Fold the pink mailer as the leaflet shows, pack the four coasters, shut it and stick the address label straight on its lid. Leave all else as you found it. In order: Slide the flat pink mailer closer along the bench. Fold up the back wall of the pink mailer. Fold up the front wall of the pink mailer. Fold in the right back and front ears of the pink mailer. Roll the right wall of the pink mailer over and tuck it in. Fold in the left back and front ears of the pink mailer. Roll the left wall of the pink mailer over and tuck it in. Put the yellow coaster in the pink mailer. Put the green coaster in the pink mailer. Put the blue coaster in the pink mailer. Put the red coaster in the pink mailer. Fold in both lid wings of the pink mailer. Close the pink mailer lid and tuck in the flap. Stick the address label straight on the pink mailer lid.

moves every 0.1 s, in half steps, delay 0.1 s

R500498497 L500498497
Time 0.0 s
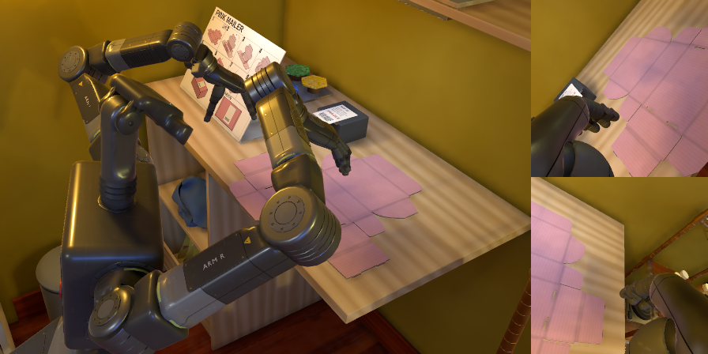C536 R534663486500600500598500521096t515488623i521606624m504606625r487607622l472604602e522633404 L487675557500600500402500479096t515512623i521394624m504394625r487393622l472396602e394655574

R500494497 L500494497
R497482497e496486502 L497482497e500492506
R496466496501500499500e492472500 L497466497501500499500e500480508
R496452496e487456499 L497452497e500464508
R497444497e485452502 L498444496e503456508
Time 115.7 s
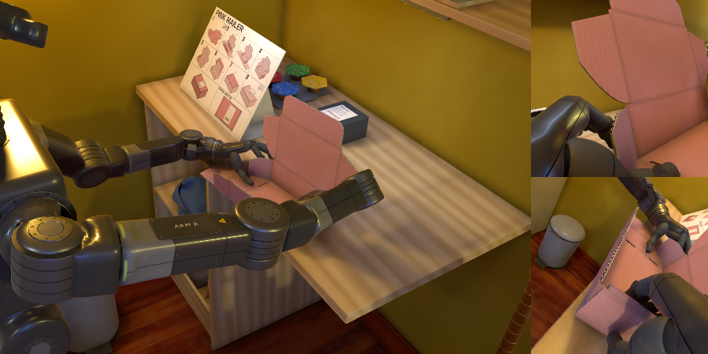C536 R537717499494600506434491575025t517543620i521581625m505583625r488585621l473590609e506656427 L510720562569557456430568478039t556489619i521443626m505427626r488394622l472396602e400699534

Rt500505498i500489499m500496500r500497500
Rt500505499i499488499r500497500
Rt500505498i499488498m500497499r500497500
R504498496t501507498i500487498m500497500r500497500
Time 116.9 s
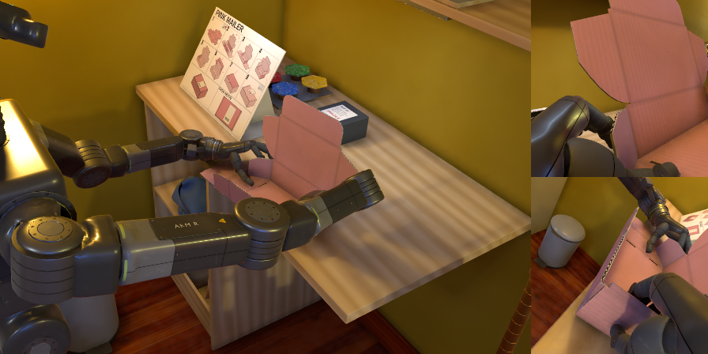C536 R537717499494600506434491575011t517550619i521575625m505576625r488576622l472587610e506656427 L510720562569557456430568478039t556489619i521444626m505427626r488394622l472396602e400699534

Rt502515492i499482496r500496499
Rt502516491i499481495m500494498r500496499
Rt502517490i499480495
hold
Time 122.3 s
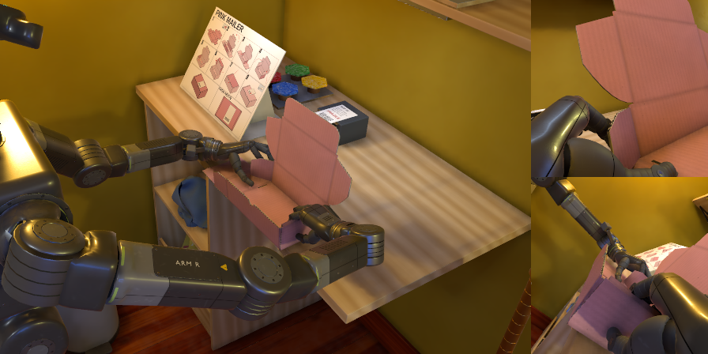C536 R531718496471585544450447569012t518545621i521572624m504571624r488571621l473595607e507671413 L510720561569557456430568478036t554488620i519446626m505427626r488394622l472396602e401698534

hold
hold
R494548510
hold
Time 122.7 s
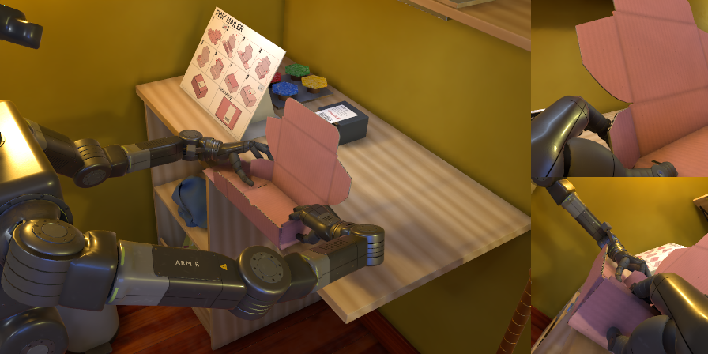C536 R531718496471585544450447568012t519546621i521572624m504571624r488571621l473595607e507671413 L510720561569557456430568478036t554488620i519446626m505427626r488394622l472396602e401698534

R494546510
Rt499511496l500498501
hold
hold
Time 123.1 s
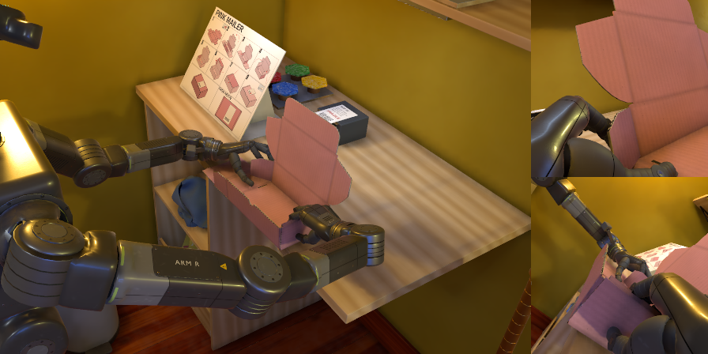C536 R531718496471585544450447568012t519546620i521573624m504571624r488571621l473595607e507671413 L510720561569557456430568478036t554488620i519446626m505427626r488394622l472396602e402698534

R492546509
R493546507l499499501
R495546506
R495548503
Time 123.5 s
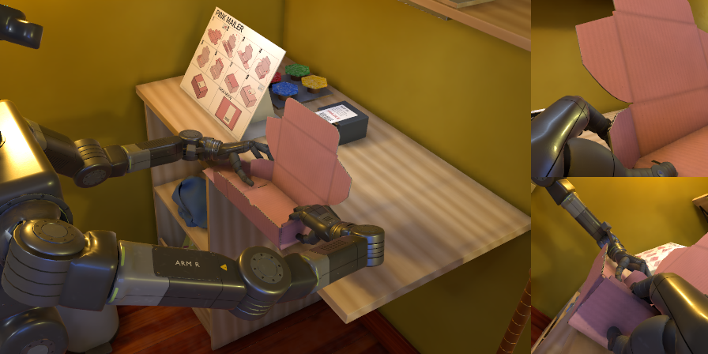C536 R531718496471585544450447569012t519546620i521573624m504571624r488571621l473596606e507671413 L510720561569557456430568478036t555488620i519446626m505427626r488394622l472396602e401698534

hold
R496546502
R497548500
R497548497
hold
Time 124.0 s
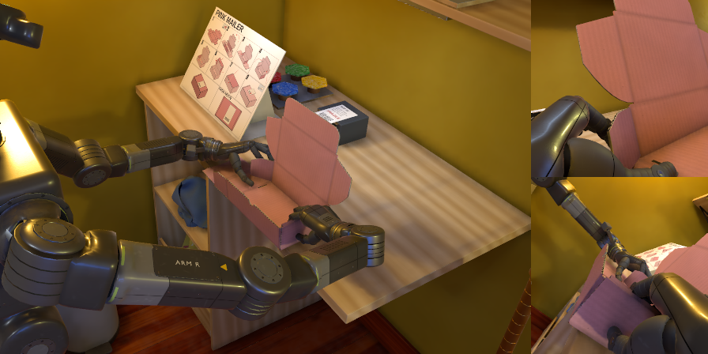C536 R531718496471585544450447568012t518546620i521574624m504571624r488571621l473597606e507671413 L510720561569557456430568478036t555488620i519446626m505427626r488394622l472396602e401698534

hold
hold
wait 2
R499550499
hold
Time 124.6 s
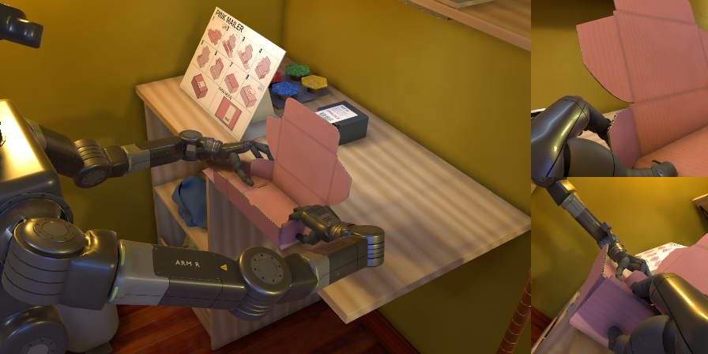C536 R531718496471585544450447569012t518547620i521575624m504572624r487572621l472597606e507671412 L510720561570557456430568478036t555488619i519446626m505427626r488394622l472396602e401698534

hold
hold
Rt500505499i500493500r500499500l500499500
R497548497t500499500i500499500r500499500l500501500
Ri500501500m500501500r500501500
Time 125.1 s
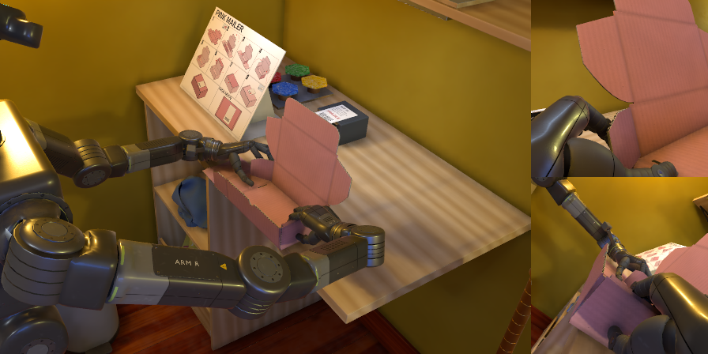C536 R532718496471585544450447568012t518547620i521577625m504572624r487573622l473598605e506671413 L510720561570557456430568478036t555487619i519446626m505427626r488394622l472396602e401698534

Rt500498500i500499500m500502500r500501500l499500500
Ri500496500r500501500l500498501
Rt500498501m500501500l500499501
Ri500493500m500499500l500498501
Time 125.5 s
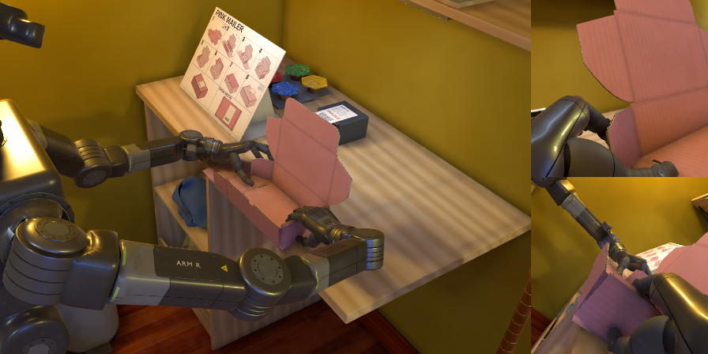C536 R531720496470584545451446568018t518545620i521583624m504574624r487575622l472602604e506672413 L510720561569557456430568478036t555488619i519447626m505427626r488394622l472396602e401698534

Ri500492500m500497500
Ri500491501m500496500l500495503
Ri500491501
Ri500490501l500494503
Ri500489500
Ri499488500m500499500l500495503
Ri499488500l500494503
Ri500488500l500494503
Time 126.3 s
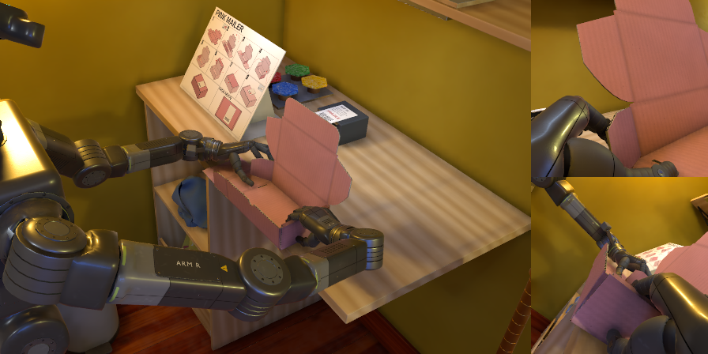C536 R531720496470584545451446568017t518543620i521581625m504570624r488574622l473601604e506672413 L510720561569557456430568478036t555487619i519447626m505427626r488394622l472396602e401698534

Rt500502500i500488499r500499500
Rr500498500
hold
Rt500503500
R500540494
R500544494l499496502
R500546494t500503499
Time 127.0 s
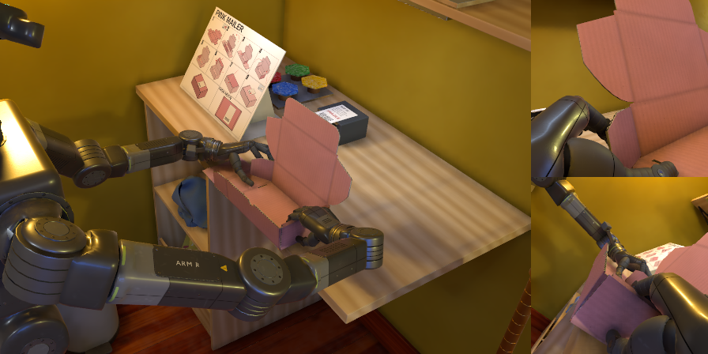C536 R531719496470584545451446568016t518543621i521578624m504569624r488572622l473600605e506672413 L510720561570557456430568478036t555487619i519447626m505427626r488394622l472396602e401698534

R500548494t500504499r500499500
R500550494
Rl500495502 L500530497
Rt500504499
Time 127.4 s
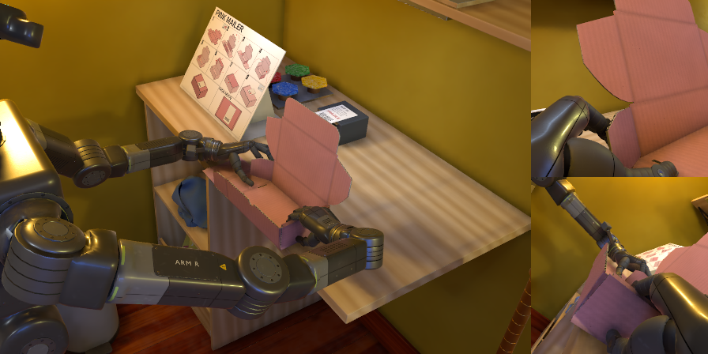C536 R531719496470584545450446568016t518543621i521578624m504569624r488572622l472600605e506672413 L510720561570557456430568478035t555487619i519447626m505427626r488394622l472396602e401698534

Ri500489500
Ri500488500l500495502
R500550494t500504499
Rt500504498i500487499
Ri500486499
Rt500505498m500499499
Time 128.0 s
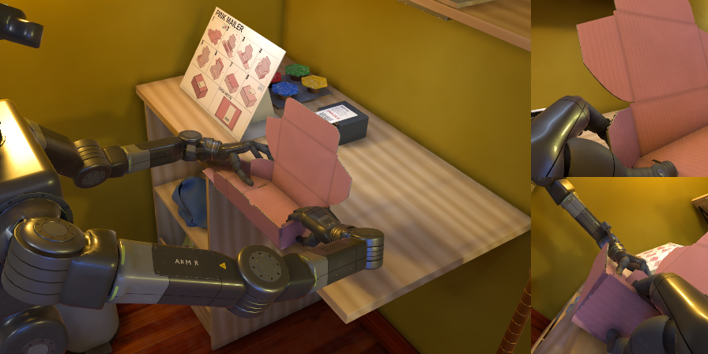C536 R531720496470584545450446568016t518544621i521580624m504570624r488572622l473597606e506672414 L510720561570557456430568478035t555487619i519446626m505427626r488394622l472396602e401698534

Ri500486500l500495502
Rl500494502
Rr500499500
Ri500491500m499496501r498496501l501494503
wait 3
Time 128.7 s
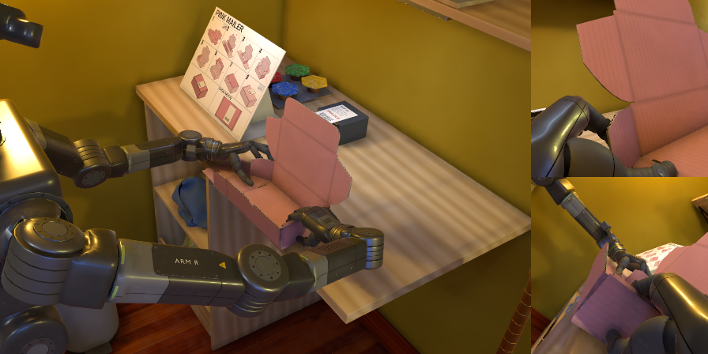C536 R531720496471584545450446568016t518543620i521580625m503568625r486571623l473598605e506672414 L510720561570556456430568478035t555487619i519446626m505427626r488394622l472396602e401698534

hold
Ri500495500l501496502
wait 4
R500550492490502502500
R501548490486504498500
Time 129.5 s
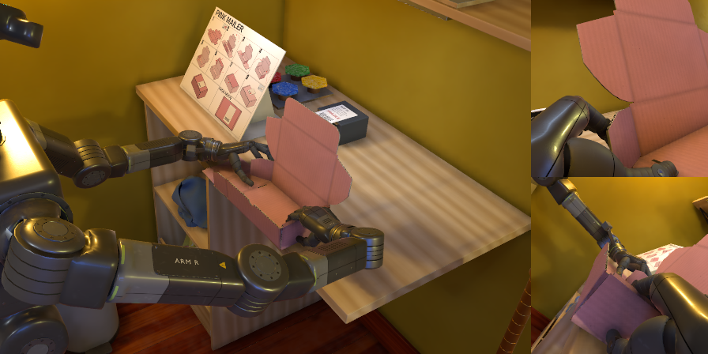C536 R531720496471584545449446568016t518543620i521581625m503568625r486571623l472600605e506672414 L510720561570556456430568478035t555487619i519446626m505427626r488394622l472396602e401698534

R502546489478504494500
R502546486475502492500
R505548486478502494500
R505550486i500497500l501497501
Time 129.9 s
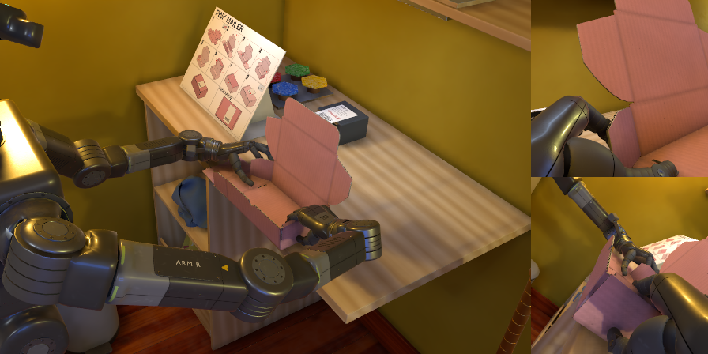C536 R532720496477589538447455572014t518545620i521580625m503569626r486571623l472599605e507670411 L510720561570556456430568478035t556487619i519447626m505427626r488394622l472396602e401698534

hold
R503552487490502502500
hold
R503554487
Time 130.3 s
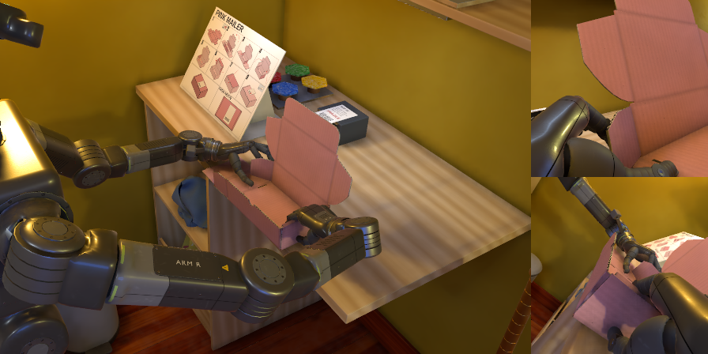C536 R532720496478590537446457572014t518546620i521580625m503569626r486571623l472600604e508670410 L510720561570556456430568478035t556487619i519447626m505427626r488394622l472396602e401698534

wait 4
R505552486487502502500t498497501i500492500m501495498r502497499l500498501
R506550484482502500500t500511495i499484499m502490497r502496498l500497502
R505550483480502498500t502522487i499477496m501487495r501495498
Rr501493498
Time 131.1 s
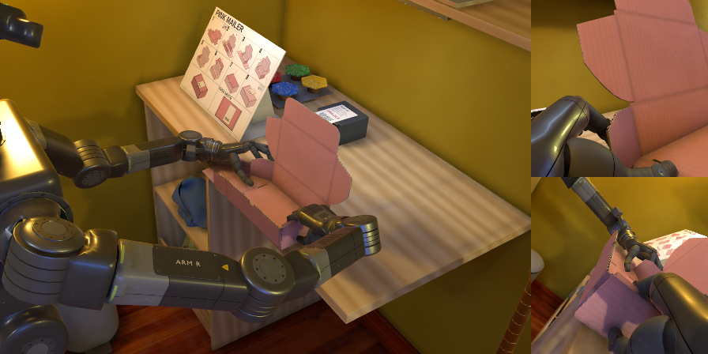C536 R532720496479591535446460574011t518547619i521576624m504569626r487571622l472600605e508669410 L510721561570556456430568478035t556487619i519447626m505427626r488394622l472396602e401698534

R507552483l500499500
R507554483i500487498
Rl500501499
Rl500487505
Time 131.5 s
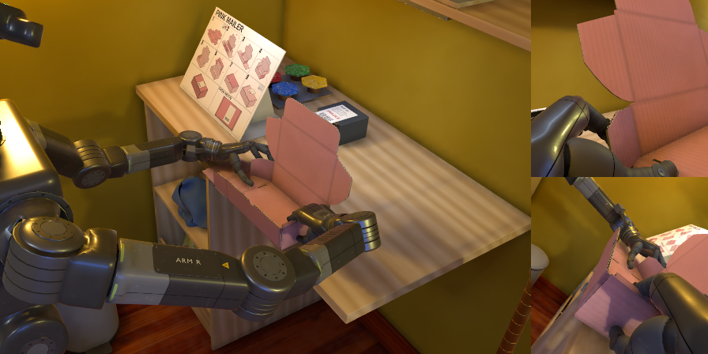C536 R532720496480593532446462575007t517548619i521571623m503569625r487570622l472599605e508668410 L510721561570556456431568478035t556487619i519447625m505427626r488394622l472396602e401699534

hold
hold
L501528499
hold
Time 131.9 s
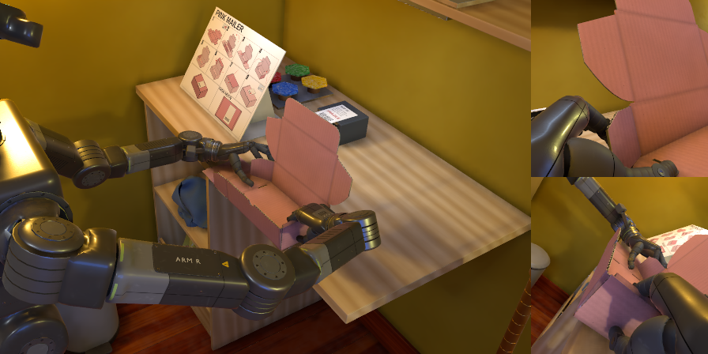C536 R532720496480593532445463575007t517547619i521570623m503568625r488569622l472592608e508668410 L510721561570556456431568478035t556487619i519447625m505427626r488394622l472396602e401699534

hold
hold
R505548486490504502500
R505538488486504498500
R502532491481504494500
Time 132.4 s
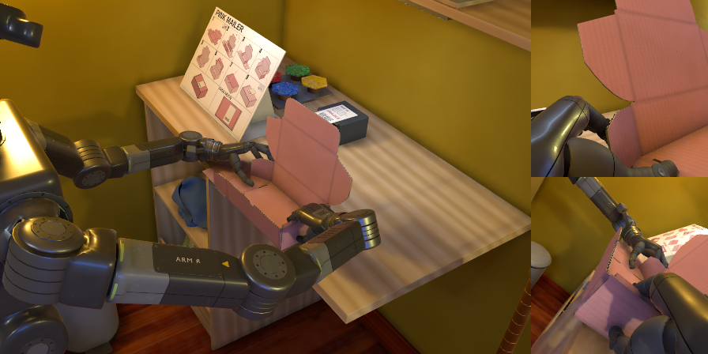C536 R532720495481594530444465575007t517547619i521569623m503568625r488569622l472591608e508668410 L510721561570556456431568477035t556487619i519447625m505427626r488394622l472396602e401698534

R502528494480504493500
R501524496480502493500t502522487i499487497m501486496
R501522499480502493500
R499520501480502493500
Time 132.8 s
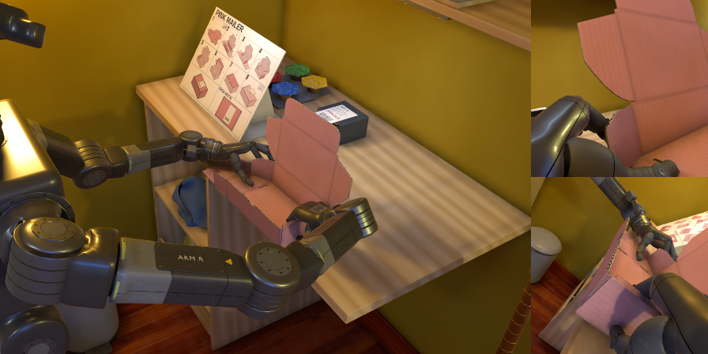C536 R532720495488597521443476578003t517549618i520566623m503566625r488567621l472588609e510665409 L510721561569557455430568478035t557487619i519447625m505427626r488394622l472396602e401699534

R497520503480502493500t503522488i500488497m501487496r500496499l500498500
R497520503484500494500
R499522501489500498500
R499524501
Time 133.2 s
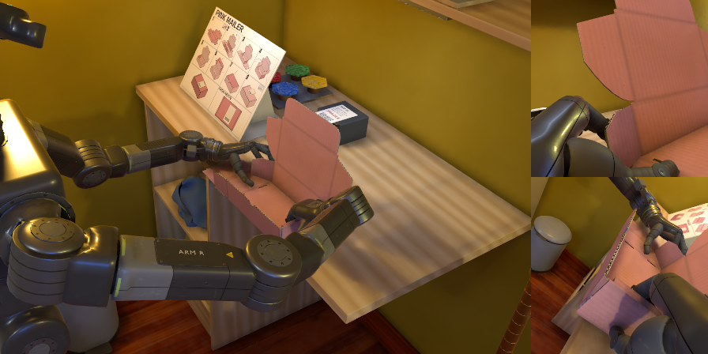C536 R532720495493599513442486580003t517548619i520566623m503566625r488567621l472586610e510662410 L510721561569557455430568478035t557487619i519447625m505427626r488394622l472396602e401698534

R500524500494502500500i500489497l500499500
hold
hold
Lt463510506i501490501m499498499r500502500l500502501
Rr500496499l500499500 Lt458501506i502479500r500508500l500506503
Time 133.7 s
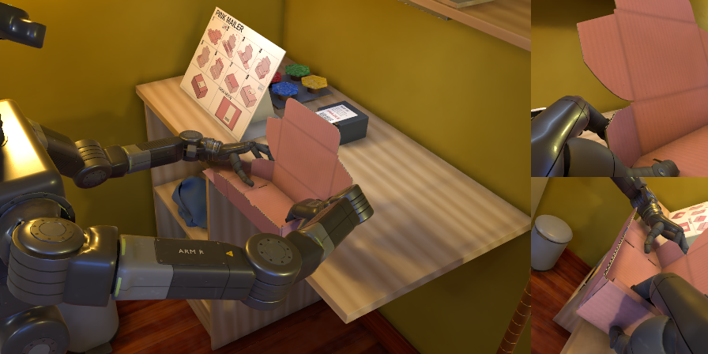C536 R532720495493599512442486580003t517548619i521566623m503566625r488567621l472585610e510662411 L510721561569557455430568478035t557487619i519447625m505427626r488394622l472396602e401698534

R499526501 Lt459497505r500512500l500508504
Lr500511500
Lt473507503r500512500l500505503
Lt479504503i500503500m500502500r500513500l501508503
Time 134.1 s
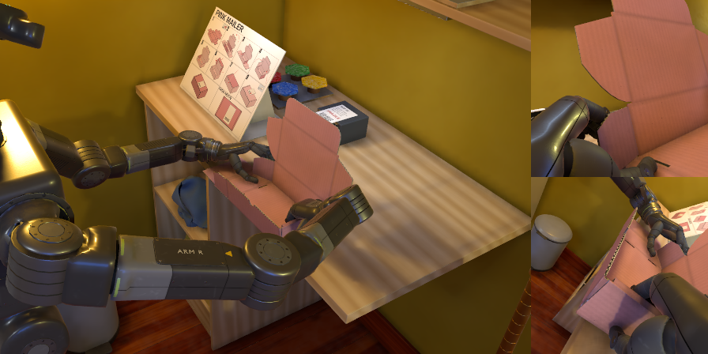C536 R532720495493599512442486581003t517548619i521566623m503566625r487567621l473584610e510662411 L510720560569557455430568479031t537472621i521427625m504425625r488405622l472404606e400699534

L502528504504498501500t480499501i500513498m500504499r500516500l501513502
L505518507496490510500t481503502i500512499m500503500r500515500l500515501
L506504505487482518500t483507503i500499500m500501500r500507500
L506492505480476522500t486509503i500494500m500499500
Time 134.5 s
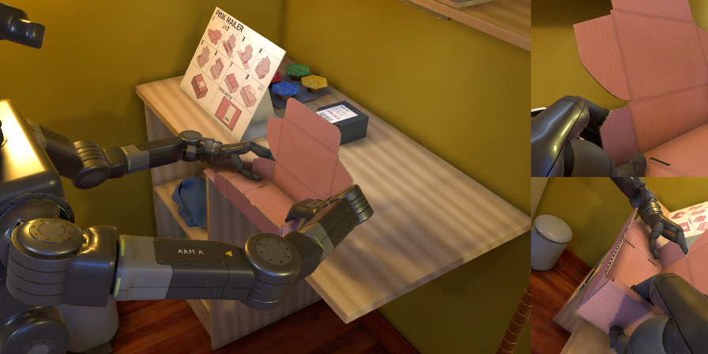C536 R532720495493599512442486580003t517548619i521566623m503566625r487567621l473584610e510662411 L510721560569558456429566477019t530466621i521435625m504429625r488424622l473419610e399699534

R500524500 L506480505477476523500t488511503i500502500r500510500l500512500
L505476510477474523500t490515502i500494500m500497500r500499500l500501500
L502472513476476524500t492515502l500497500
L494468527476480527500t495512501
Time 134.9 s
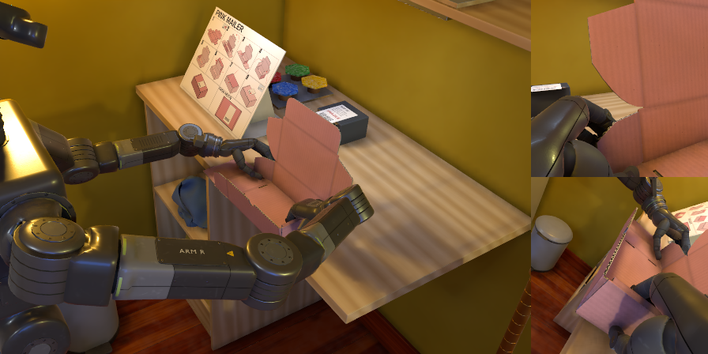C536 R532720495492599512442486580003t518548619i521566623m503566625r487567621l473584610e510662411 L511718562565563458425548455035t515478624i521430625m504427625r488429622l472427609e390697541

L483462546478486528500t500502500
R500522500 L465460554482494529500t502497499
L451462542490502529500e472442550
L442460502509510526500
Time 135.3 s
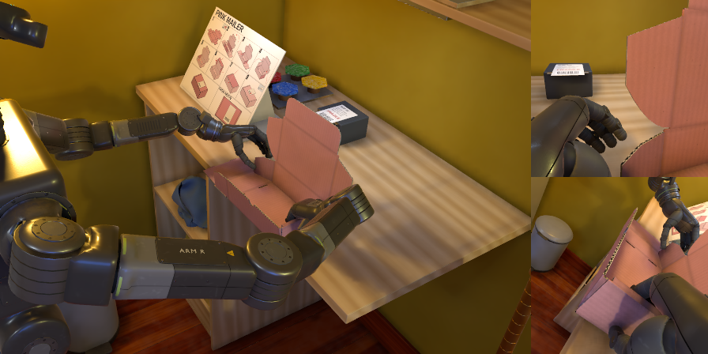C536 R532720496492599512442486580003t518548619i521566623m503565625r487567621l473584610e510662411 L507712568558568455423529444043t514483624i521425625m504425625r488425622l472423609e388688548

R499522499 L438458461523514523500t501499500
L436454430532518521500
L439456421534520519500
L450456418534522519500
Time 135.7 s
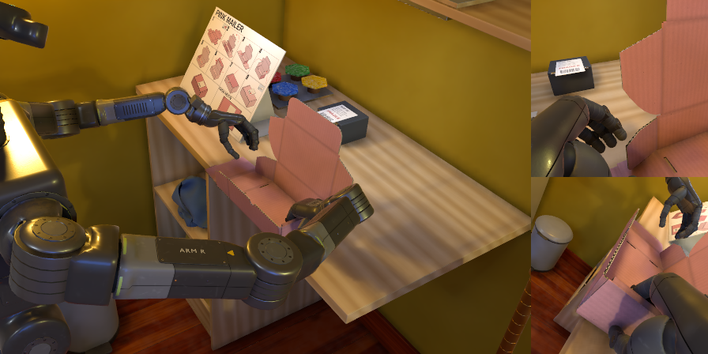C536 R532720496492599511442486580003t518548619i521566623m503565625r487566621l473584610e510662411 L495705564543581460415522452040t515481624i521425625m504425625r488425622l472423609e377679556

L464462411532518518500
L486466402528502511500
L504472391521486503500
L529476384515472495500
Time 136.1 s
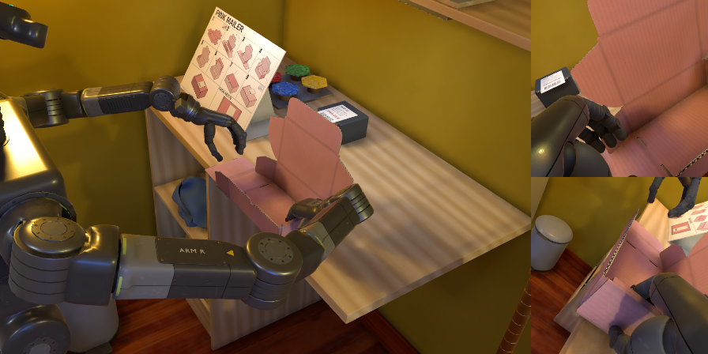C536 R532720496492599511442486580003t518548619i521566623m503565625r487566621l473584610e510662411 L487698549531592475409521465040t515481624i521425625m504425625r488425622l472423609e373674559

L547482384511468491500
L559486386509466490500
L560490387509466490500
L560496387509468490500
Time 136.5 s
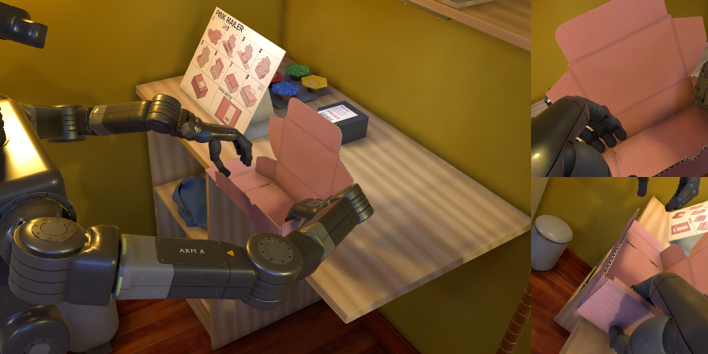C536 R532720496492599511442486580003t518548619i521566623m503565625r487566621l473584610e510662411 L494694528538592490418529450040t515481624i521425625m504425625r488425622l472423609e387684552

L560504387508474491500e617536414
L562518389507484495500e603524415
L560528393e586516419
L558536396e570516421
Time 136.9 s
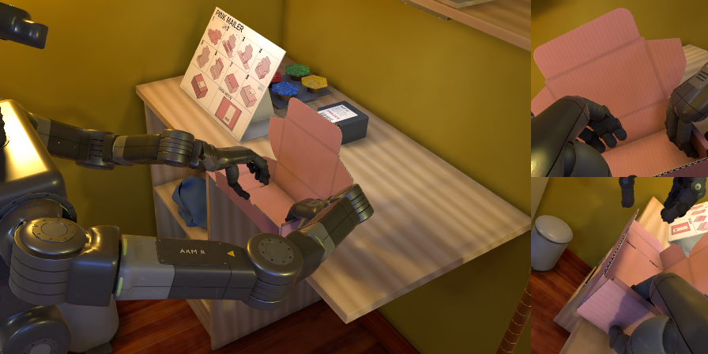C536 R532720496492599512442486580003t518548619i521566624m503566625r487566621l473584610e510662411 L506695507544590501430536438040t515481624i521425625m504425625r488425622l472423609e409691537

L554538403e559514424
L536526436e538508448
L515512474
hold
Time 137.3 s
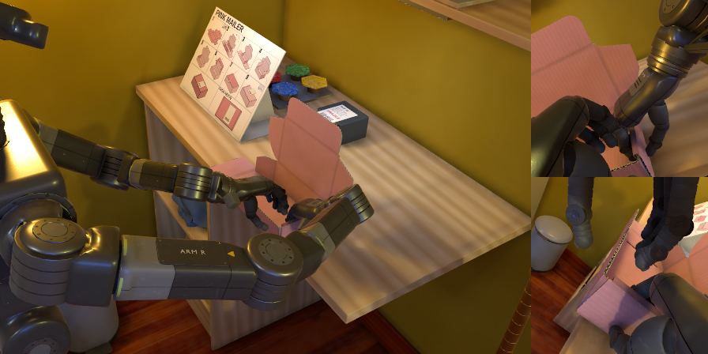C536 R532720496492599512442486580003t518548619i521566624m503566625r487566621l473584610e510662411 L516701489544590503430536438040t515481624i521425625m504425625r488425622l472423609e420694523

hold
hold
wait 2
L500500506
hold
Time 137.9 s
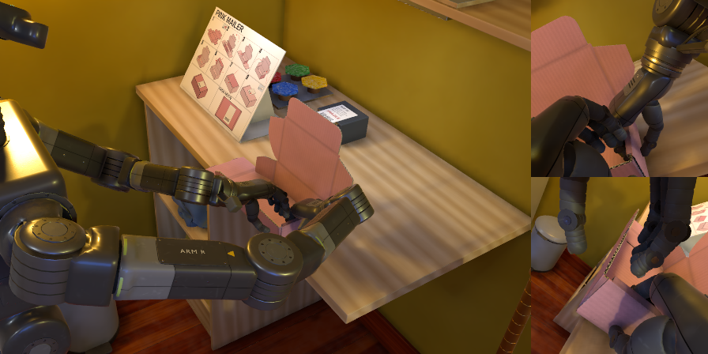C536 R532720496492599512442486580003t518548619i521566624m503566625r487566621l473584610e510662411 L516701489544590502430536439040t515481624i521425625m504425625r488425622l472423609e421694522

hold
L500500503
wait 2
L502508504
L502514507
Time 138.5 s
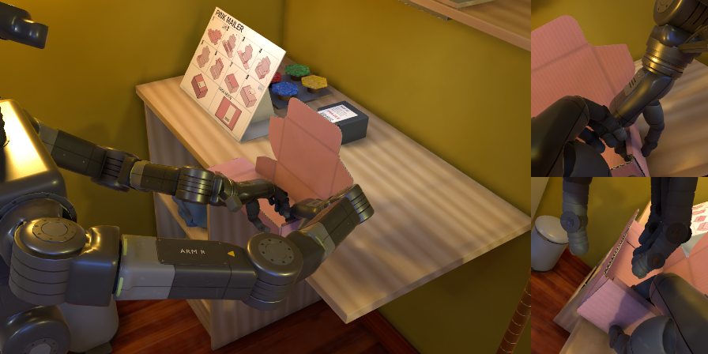C536 R532720496492599512442486580003t518548619i521566624m503566625r487566621l473584610e510662411 L516702489544590502430536439040t515481624i521425625m504425625r488425622l472423609e420694523

L502518507
L500512503
L499510501
L499510501
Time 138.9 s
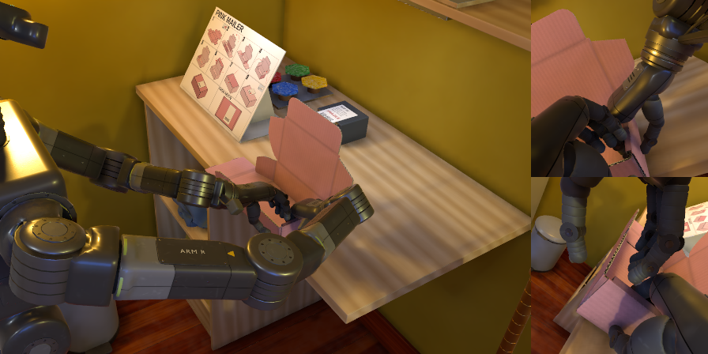C536 R532720496492599512442486580003t518548619i521566624m503566625r487566621l473584610e510662411 L517704490544590503430536439040t515481624i521425625m504425625r488425622l472423609e419695523

hold
hold
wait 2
L499504501
L499510501
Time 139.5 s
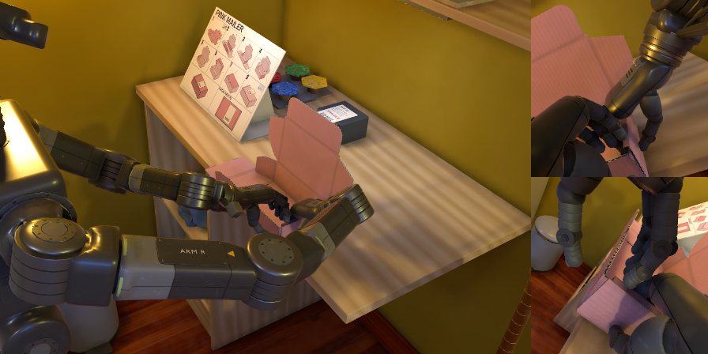C536 R532720496492599512442486580003t518548619i521566624m503566625r487566621l473584610e510662411 L516706490544590502430536439040t515481624i521425625m504425625r488425622l472423609e419695522

L500516503
L500520503
L500524503i500501501
L500530503
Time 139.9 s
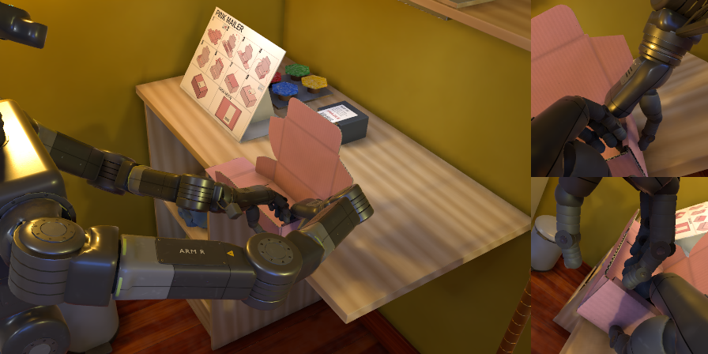C536 R532720496492599512442486580003t518548619i521566624m503566625r487566621l473584610e510662411 L516706490546589503430537439041t515481624i521425625m504425625r488425622l472423609e418696522

L502534504
L503540503i499503501
R500524500 L504542504
L504544504
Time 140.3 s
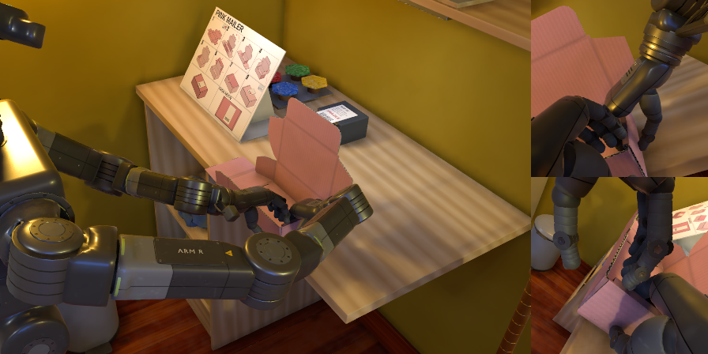C536 R532720496493599512442486581003t517548619i521566624m503566625r487567621l473584610e510662411 L516707489548588503431540439041t515481624i522423625m504425625r488425622l472423609e417697522

R500524500 L505544507i499505500
R500524500 L505546507i499506500
R500526500 L506546508i499507500
L505548507i499508500
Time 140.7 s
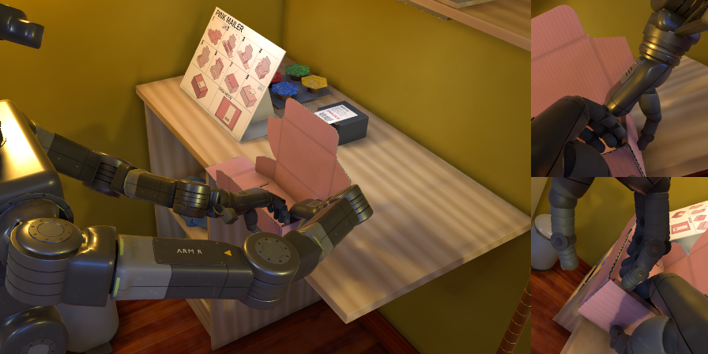C536 R532720496493599512443486581003t517549619i521567624m503566625r487567621l472584610e510662411 L516707489549587504432541439042t515481624i521422625m504425625r488425622l472423609e417698522

hold
Li499509500
Li499510500
Li499511500
hold
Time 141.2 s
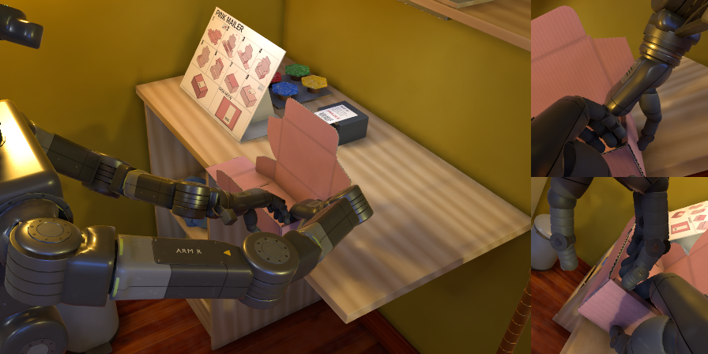C536 R532720496493599512443486581003t517549619i521567624m503566625r487567621l472584610e510662412 L516707489550586504432542439042t515481624i521422626m504425625r488425622l472423609e417698522

L505536507495500512500t500507500i499504500m500493500r500493500l500493500
L503514505498500509500t500510500i499500500m500490500r500490500l501491500
L498490511496502507500i499499500
L489466528496508507500i499498500l500497500
R499524499 L475446555494516510500i499497500e478468564
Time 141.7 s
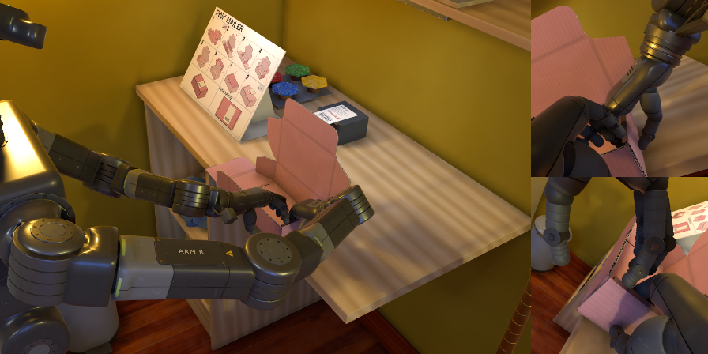C536 R532720496492599512442486580003t518549618i521567624m503566625r487567621l472584610e510662411 L516707490549587503431540440056t515490624i520421626m504416625r488416622l473414609e416698522

L460442585491522516500i500496500e460454590
R499522499 L452448605489528522500i501496500e444444602
L450456613487530523500e435440600
L451464615489530522500
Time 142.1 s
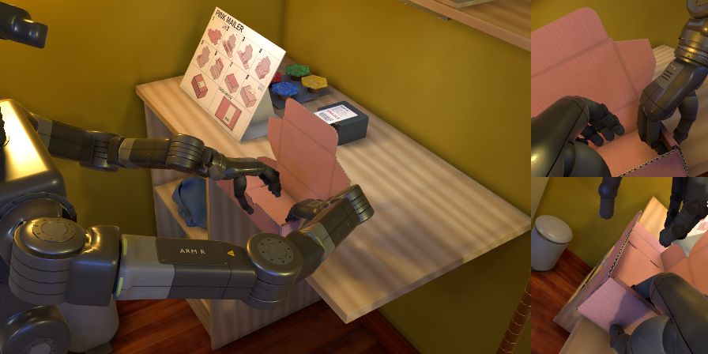C536 R532720496492599512442486580003t518549618i521567624m503566625r487567621l472584610e510662411 L508697505539592492419530449060t515491624i521417626m504416625r488415622l472413610e410691537

L453476616488526519500
L457492620490522515500
L462506621489518509500
L465520621491514508500
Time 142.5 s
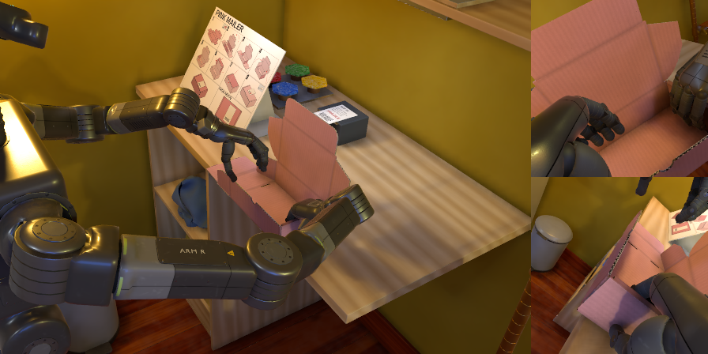C536 R532720496492599512442486580003t518549618i521567624m503566625r487567621l472584610e510662411 L499693527526595480409517462060t515491624i521416626m504416625r488415622l472413610e396681551

L466526620492512506500
L467530621492512506500
L469530622492512506500
L470530621492512506500
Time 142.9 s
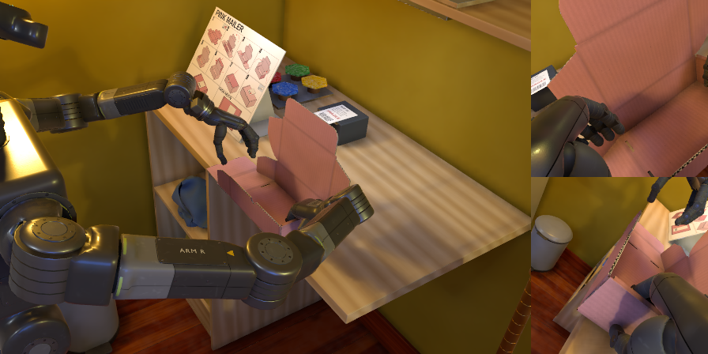C536 R532720496492599512442486580003t518549618i521567624m503566625r487567621l472584610e510662411 L492698549520594473406511469060t515491624i521416626m504416625r488415622l472413610e384676557

L469528619492512506500
L473524596495510503500
L486512555497506503500
R498522496 L497504516
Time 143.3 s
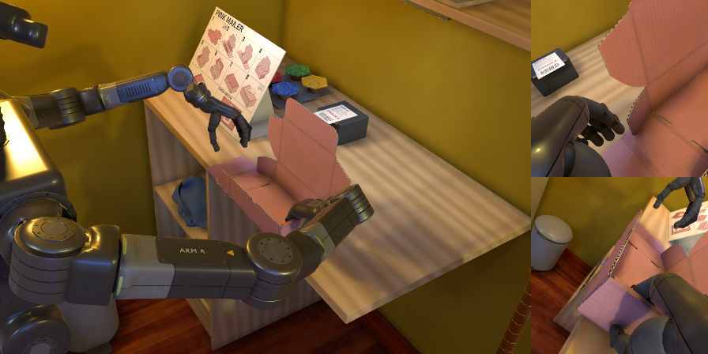C536 R532720496492599511442486580003t518549618i521567624m503566625r487567621l472584610e510662411 L487703569515593467403507475060t515491624i521416626m504416625r488415622l472413610e382674558

hold
hold
hold
hold
L501500499
